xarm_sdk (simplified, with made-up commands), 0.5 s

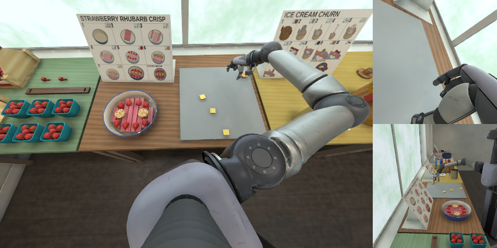R 446 -468 79, 0 1 -100, 98 21 0, 40, tips 12 3 105, 13 74 106, 5 37 62, -8 34 55. Base. Head -26 67. Camera 102 -28 581, 35 -17 -92, -44 -90 0
arm.set_servo_cartesian([445.5, -468.3, 79.2, 179.8, -0.5, 102.0])
arm.set_gripper_position(417)
arm.move_thumb(12.2, 3.5, 104.7)
arm.move_index(12.5, 74.3, 105.5)
arm.move_middle(4.7, 37.0, 62.4)
arm.move_ring(-8.3, 33.9, 55.3)
base.move(0.0, 0.0, 0.0)
head.move(-26.0, 67.0)

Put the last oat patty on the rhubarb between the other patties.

arm.set_servo_cartesian([454.4, -572.2, 56.2, 179.9, 0.0, 96.1])
arm.set_gripper_position(421)
arm.move_thumb(12.2, 3.6, 104.7)
arm.move_index(12.6, 74.5, 105.5)
arm.move_middle(5.2, 37.1, 61.9)
base.move(-0.1, -0.1, 0.0)
head.move(-26.0, 66.8)
